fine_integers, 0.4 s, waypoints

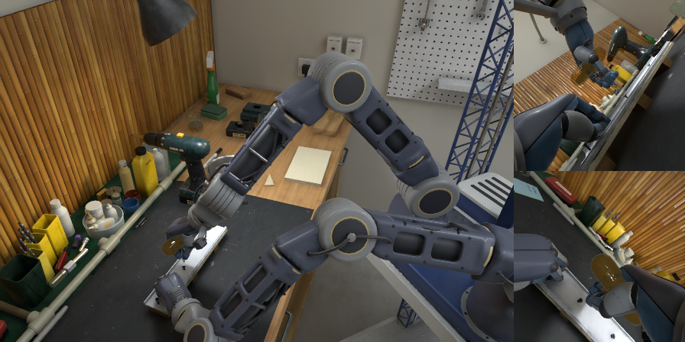R 759 -289 79, 5 6 -100, 68 -74 -1, 0, tips 15 33 103, 18 46 105, 3 37 102, -10 38 101. L 811 -242 34, 15 -66 -74, -16 72 -67, 0, tips 12 -41 102, 18 -44 106, 4 -43 106, -10 -38 102. Camera 866 375 787, -33 -74 -59, -91 42 -1
75910,-28929,7916,-28869,-11262,-1017,0,1541,3322,10273,1841,4637,10503,314,3659,10246,-950,3804,10127,81129,-24200,3426,-3085,28332,-10988,0,1197,-4068,10193,1825,-4401,10602,354,-4265,10567,-990,-3802,10189

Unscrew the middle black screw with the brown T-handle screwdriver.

76178,-28864,7786,-31195,2753,-1074,0,1635,4609,9773,1632,3572,10124,347,3515,10168,-950,3807,10131,81062,-24240,2603,-3140,28445,-10876,0,1308,-4093,10195,1706,-3617,10313,401,-3952,10431,-1060,-3772,10234
